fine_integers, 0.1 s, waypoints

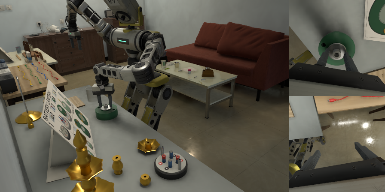R 160 -553 275, 0 0 -100, 0 -100 0, 110. L 341 102 65, 0 0 -100, 70 -72 0, 46. Base. Camera 904 1127 614, -58 -70 -41, -75 66 -6
16028,-55348,27542,31408,5,32,11000,34069,10180,6468,-29106,-11789,-41,4587,0,0,0

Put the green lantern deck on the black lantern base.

16062,-55308,27508,31407,6,30,11000,34035,10147,6331,-29111,-11792,-45,4587,-2,3,2
